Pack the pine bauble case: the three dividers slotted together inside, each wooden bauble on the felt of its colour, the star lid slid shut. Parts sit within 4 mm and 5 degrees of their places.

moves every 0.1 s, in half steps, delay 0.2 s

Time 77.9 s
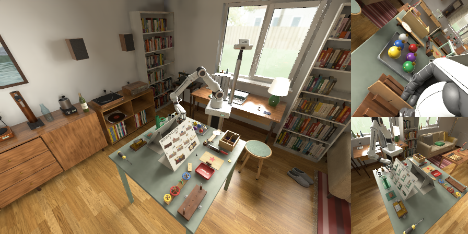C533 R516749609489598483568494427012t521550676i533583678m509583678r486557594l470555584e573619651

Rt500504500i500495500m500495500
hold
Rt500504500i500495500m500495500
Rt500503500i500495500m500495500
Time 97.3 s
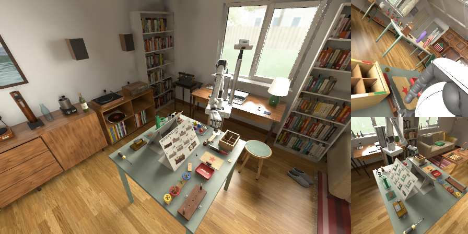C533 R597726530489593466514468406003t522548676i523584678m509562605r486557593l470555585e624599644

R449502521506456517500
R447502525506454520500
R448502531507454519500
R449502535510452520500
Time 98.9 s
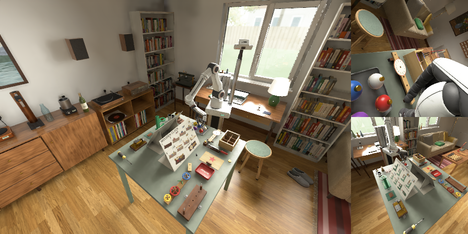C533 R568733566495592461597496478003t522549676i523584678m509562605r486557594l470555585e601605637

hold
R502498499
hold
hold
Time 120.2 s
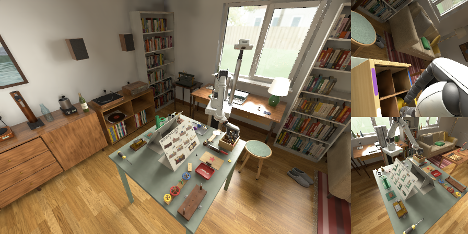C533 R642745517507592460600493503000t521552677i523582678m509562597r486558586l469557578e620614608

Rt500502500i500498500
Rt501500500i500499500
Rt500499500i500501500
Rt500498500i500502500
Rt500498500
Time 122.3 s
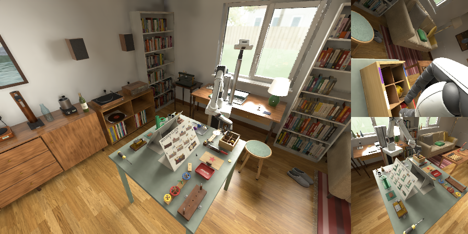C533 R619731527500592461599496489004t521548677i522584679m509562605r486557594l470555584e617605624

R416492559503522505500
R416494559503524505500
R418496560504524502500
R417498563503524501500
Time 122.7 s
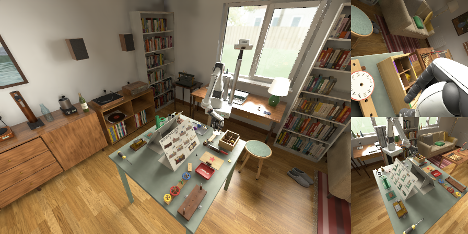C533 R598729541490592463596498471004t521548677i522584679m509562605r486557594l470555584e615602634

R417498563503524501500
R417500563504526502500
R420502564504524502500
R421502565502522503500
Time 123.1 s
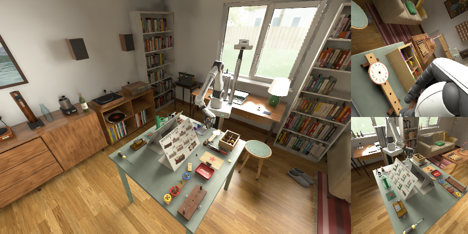C533 R579729555485593466589498454004t521548677i522584679m509562605r486557594l470555584e614601641

R425502565501522502500
R427504564501520502500
R430506562501518502500
R437506557501514502500
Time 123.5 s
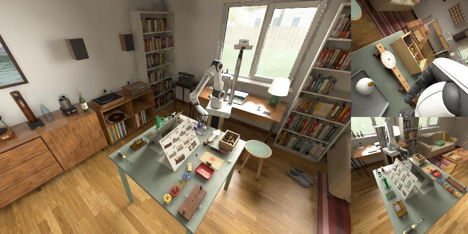C533 R562729569480593468581498441004t521548677i522584679m509562605r486557594l470555584e611600645

R444506553498512501500
R448508548498510501500
R454508544499508503500
R461508539
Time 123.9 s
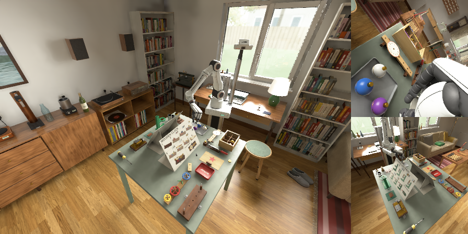C533 R551731579478592468576496435004t521548677i522584679m509562605r486557594l470555584e607601648

R467508533500502500500
R474508526500502500500
R481510522
R488510515
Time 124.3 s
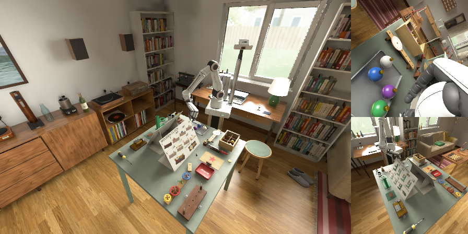C533 R544732586477592468575495434004t521548677i522584679m509562605r486557594l470555584e602603649

hold
hold
hold
hold
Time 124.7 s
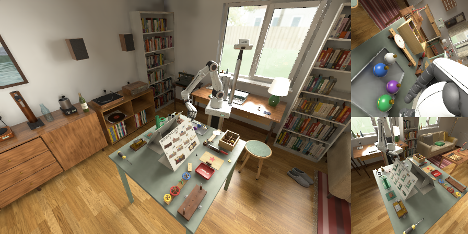C533 R542734588477592468574496433004t521548677i522584679m509562605r486557594l470555584e600603649

hold
R503498498
hold
hold
R501500502
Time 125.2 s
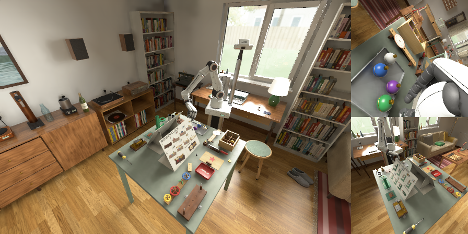C533 R542734588476592468574496433004t521548677i522584679m509562605r486557594l470555584e601603649

hold
R503502501
R509514496
R515530493
R515536493
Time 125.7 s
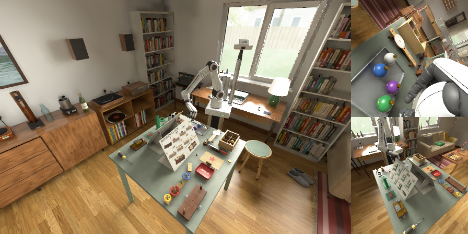C533 R543735588476592468574496433004t521548677i522584679m509562605r486557594l470555584e600603649

R509534496
R506530498
R503524501
R503518501
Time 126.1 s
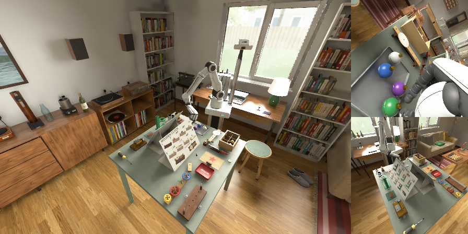C533 R545743586476592469574496433004t521548677i522584679m509562605r486557594l470555584e596605647

R501514502
R501508502
hold
hold
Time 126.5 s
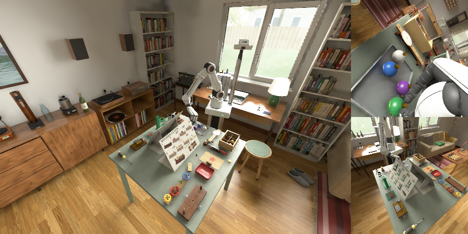C533 R545746586476592468574496433004t521548677i522584679m509562605r486557594l470555584e594607646

Rt500504500i500496500
Rt500506500i501494500
Rt500506500i501493500
Rt501503499i501496499
Rt501504498i501495498m500500497r500500497l500501498
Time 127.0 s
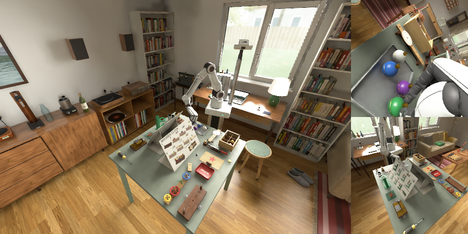C533 R545746586476592468574496433000t521551678i523581679m509562605r486557594l470555584e594607646

Rm500499495r500500496l500500496
Rr500500496l501500496
Rm500500496r500500496l501501497
hold
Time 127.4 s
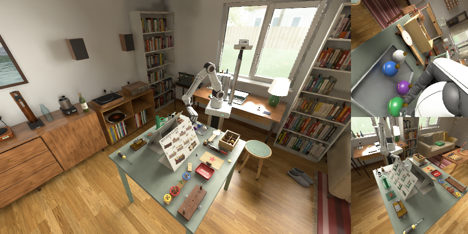C533 R545746586476592468574496433000t521551677i523580679m509561601r486557590l470556581e594607646

R500496500m500501497r500501497l500501498
R500488500
R501478502
R501464502
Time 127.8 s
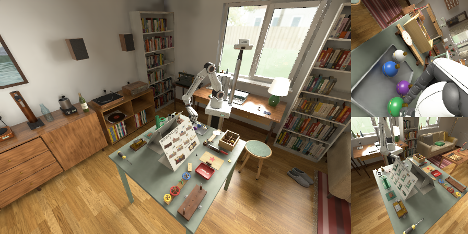C533 R545745586476592468574496433000t521551677i523580679m509562598r486558587l470557578e594606646

R498454504501500502500
R491448508502502503500
R487446509502504503500
R493446500500504504500
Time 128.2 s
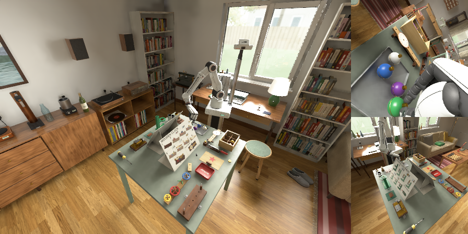C533 R545738587475592469574497433000t521551677i523580679m509563597r486558586l470557578e601603649

R506450487
R525460469503500501500
R542470454504500500500
R557478442505502497500
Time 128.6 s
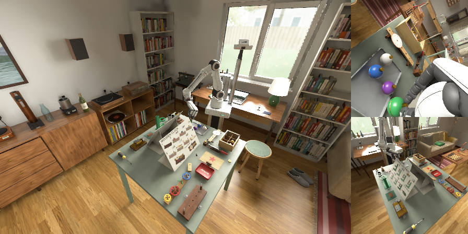C533 R544726586472591470573500431000t521551677i523580679m509563597r486558586l470557578e610600651

R566484436504508495500
R574488431501514494500
R578492429498518494500
R578494429497522495500
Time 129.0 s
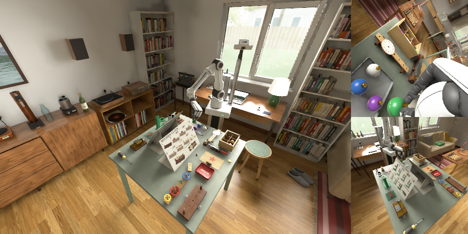C533 R557722573473593476570501428000t521551677i523580679m509563597r486558586l470557578e619598651

R579494427497526495500
R579496430494528494500
R580498429492530495500
R580498429492530498500
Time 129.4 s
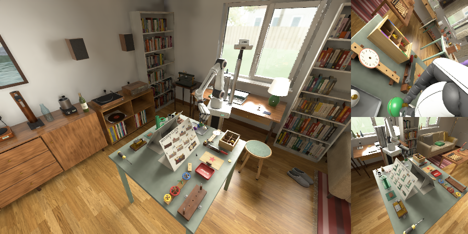C533 R574721557473594481556499417000t521551677i523580679m509563597r486558586l470557578e627597653

R579498430492528498500
R580500432492528498500
R580502429494528499500
R577500431497526502500
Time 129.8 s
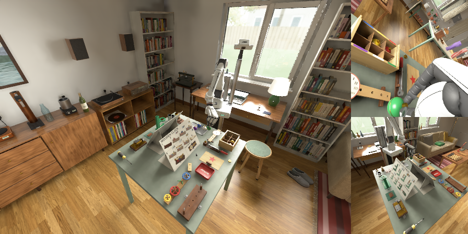C533 R591722541470594483535495407000t521551677i523580679m509563597r486558586l470557578e629597653

R576498430497524502500
R573496436498522504500
R566494443500520504500
R554498451500516504500
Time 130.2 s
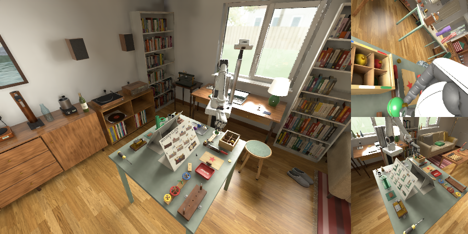C533 R608724526466593488516493402000t521551677i523580679m509563597r486558586l470557578e630598643

R542504461500512504500
R531506471500508504500
R523506480501506502500
R512504492500502500500
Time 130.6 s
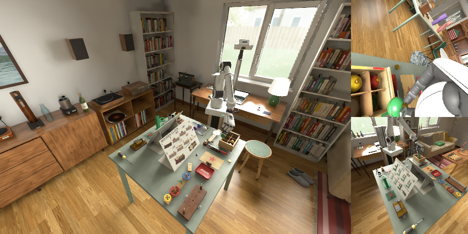C533 R620724515462592495504496400000t521551677i523580679m509563597r486558586l470557578e633601633

hold
hold
hold
hold
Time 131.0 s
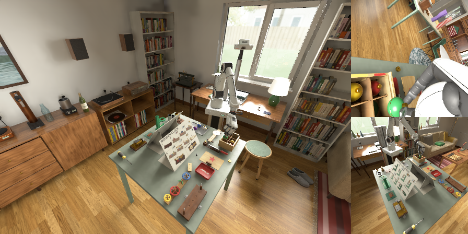C533 R622725514461592495503496400000t521551677i523580679m509563597r486558586l470557578e634601631

hold
R496498505
hold
hold
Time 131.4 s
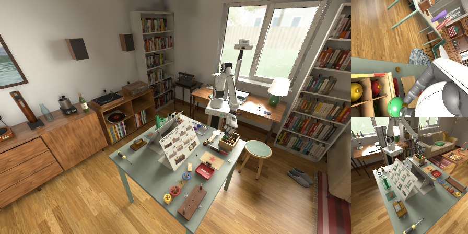C533 R621725514461592495503496400000t521551677i523580679m509563597r486558586l470557578e634601631

hold
R498512501
R500528500
R500540500
R500542500
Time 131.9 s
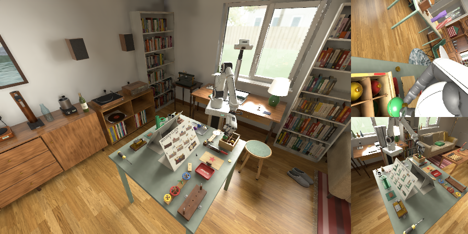C533 R621727514462592495503496400000t521551677i523580679m509563597r486558586l470557578e634602629

R499544503
R499542503
R499536503
R499530503
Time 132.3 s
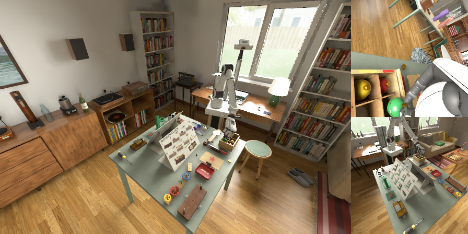C533 R621737514461592496503496400000t521551677i523580679m509563597r486558586l470557578e635605622

R499522503
R499518503
R499514503
R499510503
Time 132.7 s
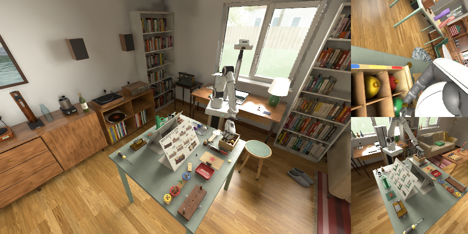C533 R621744514461592496503496400000t521551677i523580679m509563597r486558586l470557578e635607618

R498504501497500499500
hold
Rt502504499
hold
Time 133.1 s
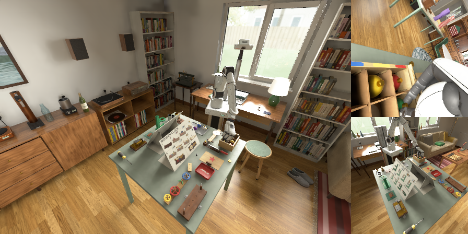C533 R621746514462592495503495400000t521551677i523580679m509563597r486558586l470557578e635608617

Rt501503499i500497499
Rt500501500i500499500
Rt499500500i500501500
Rt500499500i500501500
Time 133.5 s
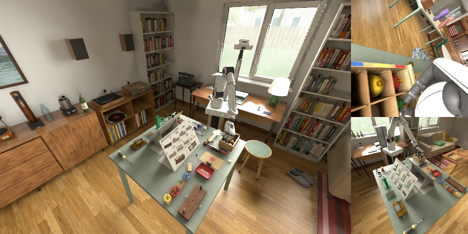C533 R621746514462592495503495400000t522550677i523580679m509563597r486558586l470557578e635608617

Rt500498500i500502500
Rt500497500i500503500
hold
Rt500499500i499503500m500500502r500500502l500500501
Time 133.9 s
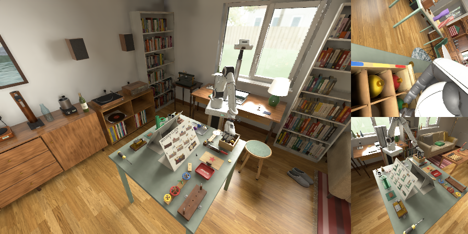C533 R621746514462592495503495400003t521548677i523582679m509563597r486558586l470557578e635608617

R499496503t500501500m500500503r500500503l500500502
R503488505t500502500m500500503
R510478508m500500503r500500503l500500502
R515466509m500500503r500500503l500500502
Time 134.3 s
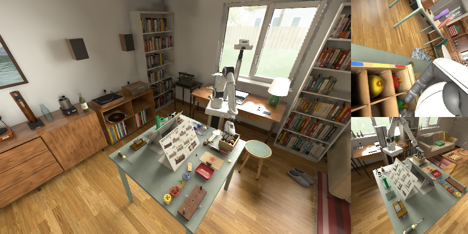C533 R622745514462592495503495400005t521548677i522585679m509562601r486558589l469557580e635607618

R515458509m500500503r500500503l500500502
R508444505498506497500m500500503r500500503l500500502
R498432504495510492500r500499502
R489418502489514486500l501499501
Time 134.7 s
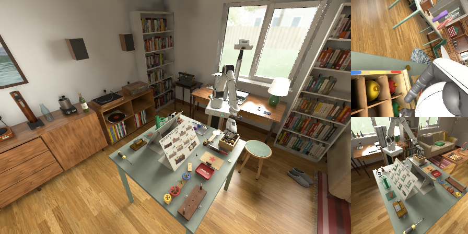C533 R625736515462592494501494400004t521549677i522585679m509562604r486558593l469557582e635604625

R482412502483520478500l501499501
R476408504477524472500l501499501
R465408508472526471500
R453420519471528473500
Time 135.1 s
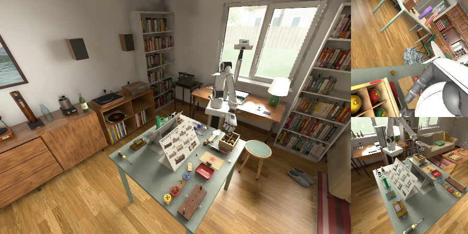C533 R622717515476596486485482403004t521549677i522585679m509562605r486557594l470556584e633599640

R440434529472532475500l500500501
R428456544476536477500
R421476558481540481500
R419496566487544487500
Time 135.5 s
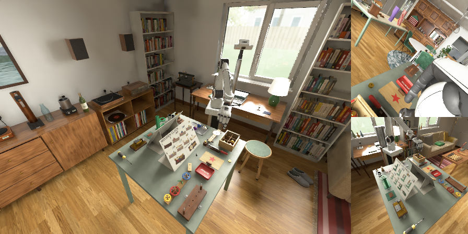C533 R611703520490595470459468415004t521549677i522585679m509562605r486557594l470556585e632597657

R421510573495548489500
R423522576501550490500
R422530579502552492500
R429534574507550493500
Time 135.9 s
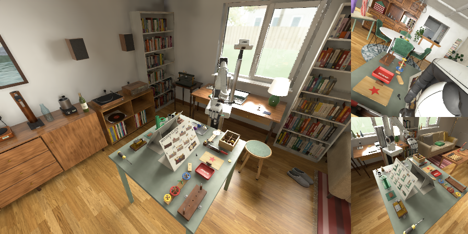C533 R593704535489594467429469437004t521549677i522585679m509562605r486557594l470556585e633597666

R432536572516550495500
R440536565527546494500
R444536557534542494500
R451536553540536496500
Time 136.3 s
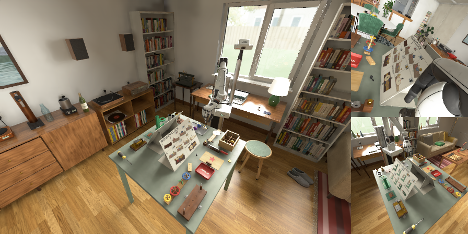C533 R579711551485597480409479464004t521549677i522585679m509562605r486557594l470556585e633597663

R454538551543534493500
R457538547543530493500
R458540546542528495500
R462542544537524495500
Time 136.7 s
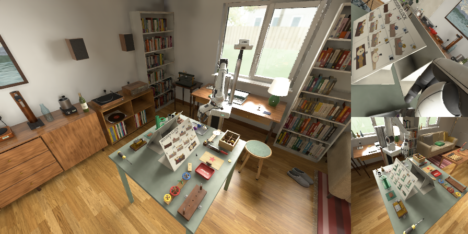C533 R568719564490599511402491485004t521549677i522585679m509562605r486557594l470556585e629598648

R467542541531520497500
R472540535525516498500
R476538530519512500500
R484534520510508501500
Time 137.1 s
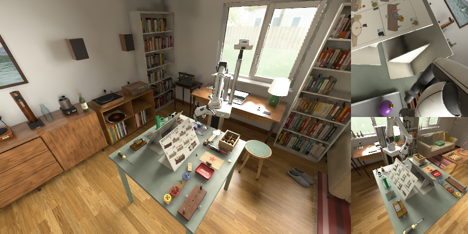C533 R560729574497593536400497501004t521549677i522585679m509562605r486557594l470556585e623602632

R491528513506506501500
R497516507
hold
hold
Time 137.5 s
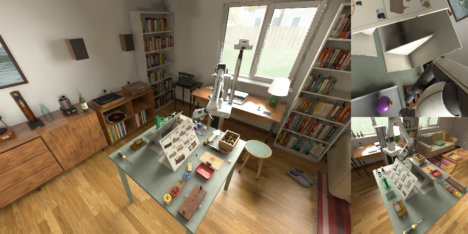C533 R559734576499592540400497504004t521549677i522585679m509562605r486557594l470556585e620604626

hold
hold
hold
R501500502
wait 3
R494514499
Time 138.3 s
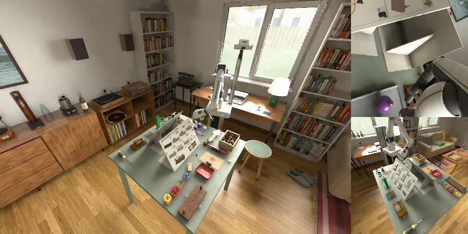C533 R559734576498592540400496504004t521549677i522585679m509562605r486557594l470556585e620604626

R487530499
R487538499
R492536498
R497530499498498501500
R499524503
